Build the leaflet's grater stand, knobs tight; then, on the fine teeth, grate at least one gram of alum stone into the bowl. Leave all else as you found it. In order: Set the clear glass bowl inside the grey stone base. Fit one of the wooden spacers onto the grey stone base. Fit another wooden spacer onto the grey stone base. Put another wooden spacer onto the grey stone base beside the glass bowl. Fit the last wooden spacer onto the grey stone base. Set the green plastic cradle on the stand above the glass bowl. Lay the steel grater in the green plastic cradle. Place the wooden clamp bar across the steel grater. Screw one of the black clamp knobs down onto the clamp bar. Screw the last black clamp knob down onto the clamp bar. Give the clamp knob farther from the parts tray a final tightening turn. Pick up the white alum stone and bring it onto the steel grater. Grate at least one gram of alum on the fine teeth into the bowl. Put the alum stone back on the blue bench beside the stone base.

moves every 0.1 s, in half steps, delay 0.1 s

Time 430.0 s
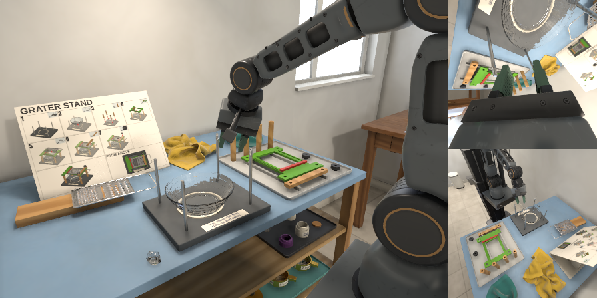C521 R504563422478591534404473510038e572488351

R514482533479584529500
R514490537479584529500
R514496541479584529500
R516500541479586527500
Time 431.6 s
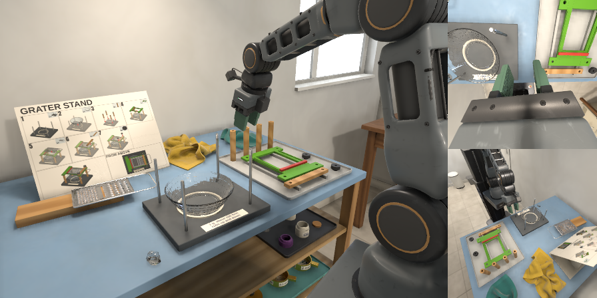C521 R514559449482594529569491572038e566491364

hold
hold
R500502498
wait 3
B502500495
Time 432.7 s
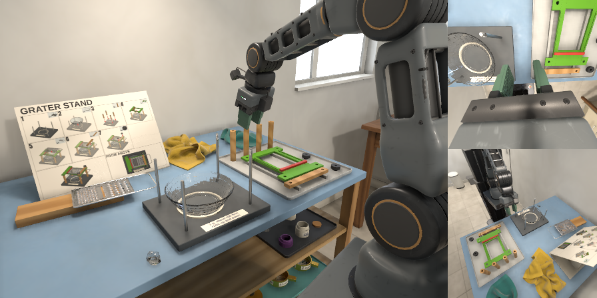C521 R519559454484594531572490568038e566490367

R502500500 B512500468
B506500488
R498498496 B511500499
B524500501
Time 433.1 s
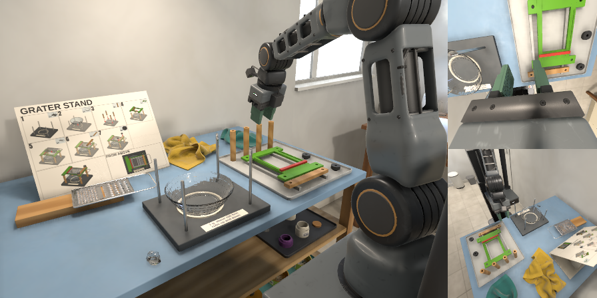C521 R528559465487594532579490561038e565491374

R496504506 B535500499
B534500497
B522500497
hold
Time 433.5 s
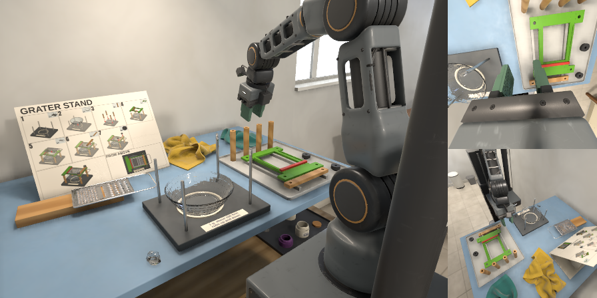C521 R521560474487594532579490561038e558491384

hold
hold
hold
hold
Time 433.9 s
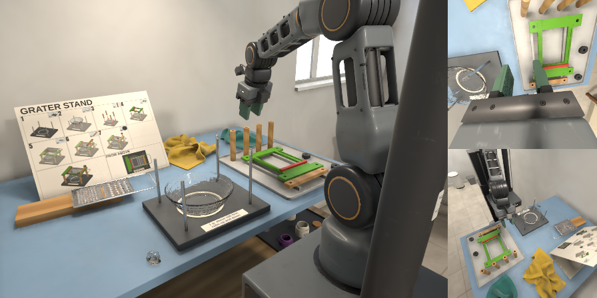C521 R520559476487594532579490560038e557491385

hold
R495504512502500502500
R491510528502500506500
R486520547503498510500
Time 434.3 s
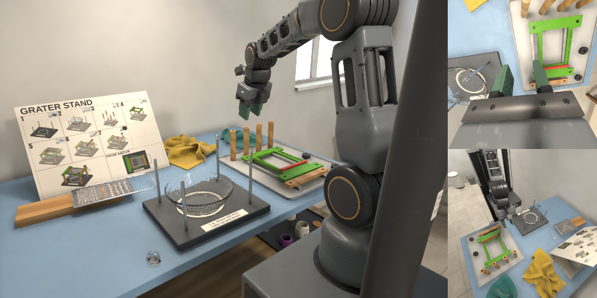C521 R519560477487594532579490560038e557491386

R481528567507498512500
R474536583509498514500
R469542591509498518500
R474542579507498516500
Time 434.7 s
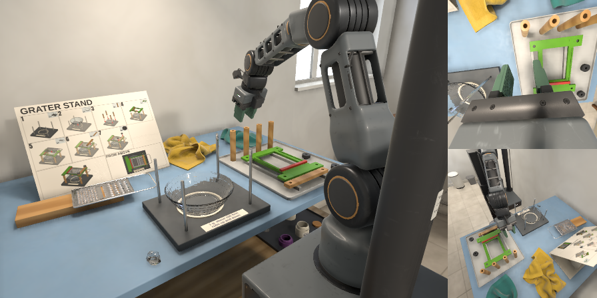C521 R514565491478591536579495561038e553495398

R481538559505500510500
R486528535504500506500
R491520518
R498510506
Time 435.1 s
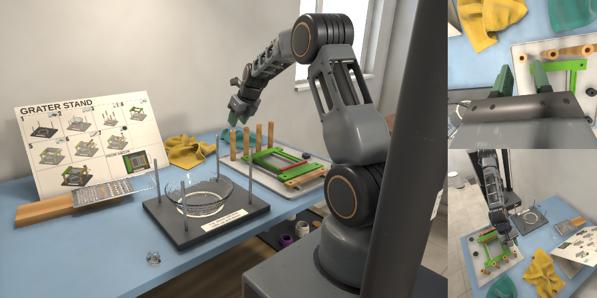C521 R510574505470587539579500562038e550503410

R498502502
hold
hold
R498508502
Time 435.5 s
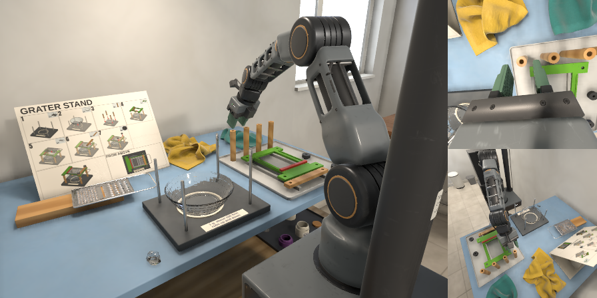C521 R509575506469587539579500562038e550503411

R496516504
R492530506
R490540507
R490542509
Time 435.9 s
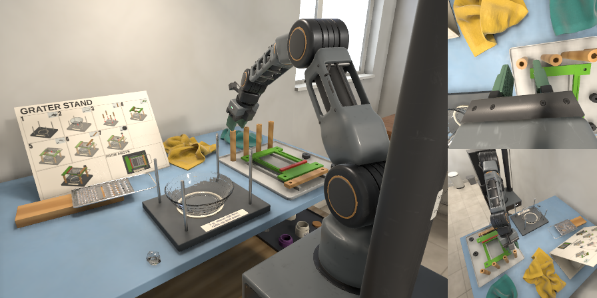C521 R508579506469587539579500562038e549505412

R492536510
R494526508
R496516506
hold
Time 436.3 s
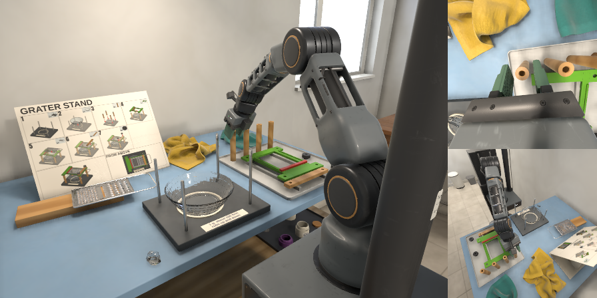C521 R506586508469587539579500562038e547508416

hold
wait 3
R502500500
hold
hold
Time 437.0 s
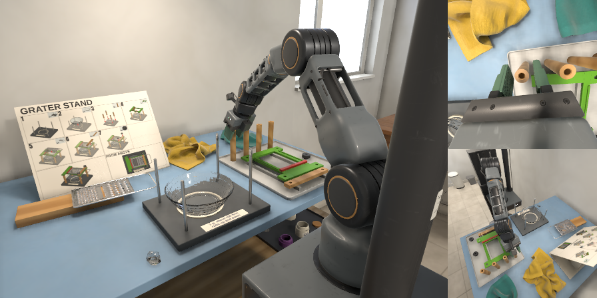C521 R506587509469587539579500562038e547509417

hold
R500500500502500500462
hold
hold
hold
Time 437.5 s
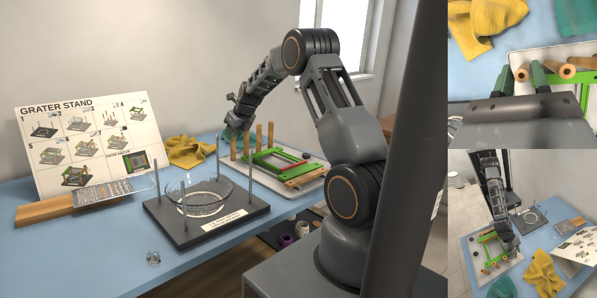C521 R506587509469586540579499562030e547509416

hold
hold
R500496500
R500486500
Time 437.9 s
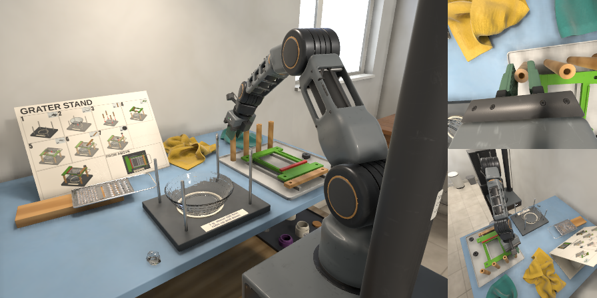C521 R506587509469586540579500562021e547509416

R500470500
R500454500
R498440494
R493430486498498500500
